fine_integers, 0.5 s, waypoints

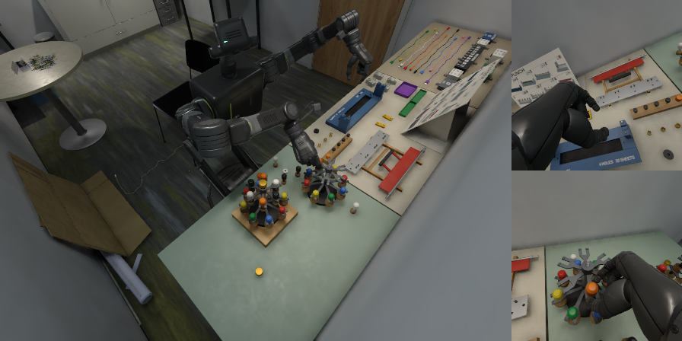R 511 5 174, 31 38 -87, 80 -61 2, 16, tips 15 25 124, 15 68 126, 6 44 64, -10 42 58, -22 41 52. L 399 403 279, 3 -20 -98, -99 -15 0, 19, tips 15 -23 125, 15 -71 126, 6 -43 74, -10 -41 66, -21 -39 60. Base. Camera 788 -553 913, -46 40 -80, 71 70 -6
51117,502,17361,-25563,-12734,-6715,1648,1485,2489,12433,1511,6849,12556,648,4425,6442,-991,4201,5758,-2194,4136,5191,39880,40312,27852,22763,-19553,2360,1950,1524,-2279,12452,1526,-7116,12590,595,-4342,7397,-1002,-4060,6562,-2107,-3870,5989,0,0,0

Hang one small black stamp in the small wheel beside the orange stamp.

50891,428,17417,-25560,-12735,-6714,1968,1491,2179,12431,1457,7079,12554,652,4378,7138,-987,4139,6491,-2054,3894,5878,39865,40308,27861,22773,-19562,2358,1967,1548,-2256,12448,1513,-7076,12584,578,-4383,7370,-1006,-4066,6515,-2078,-3861,5991,-11,-8,1
